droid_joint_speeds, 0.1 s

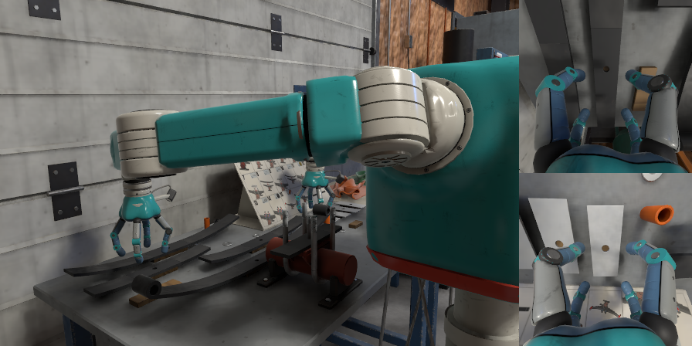R joints 81 41 -89 57 -82 72 154, 593 -267 41, 0 0 -100, 56 83 0, 77, tips 0 -45 123, 45 0 123, 0 45 123, -45 0 123. L joints 74 49 -73 60 -91 81 -101, 587 333 71, 0 -1 -100, -60 -80 1, 76, tips 0 44 123, 45 0 123, 0 -45 123, -45 0 123. Torso joints 430. Base. Camera -201 705 381, 72 -67 -17, -68 -73 -3

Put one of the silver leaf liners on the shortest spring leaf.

[-0.06, -0.08, -0.01, -0.10, -0.02, -0.06, -0.04, 0.39, 0.000, 0.000, 0.000, 0.000, 0.000, 0.000, 0.000, 0.000, 0.000, 0.000, 0.000, 0.000, 0.00, 0.00, 0.00, 0.00, 0.00, 0.00, 0.00, 0.39, 0.000, 0.000, 0.000, 0.000, 0.000, 0.000, 0.000, 0.000, 0.000, 0.000, 0.000, 0.000, 0.000, 0.000, 0.000, 0.00]
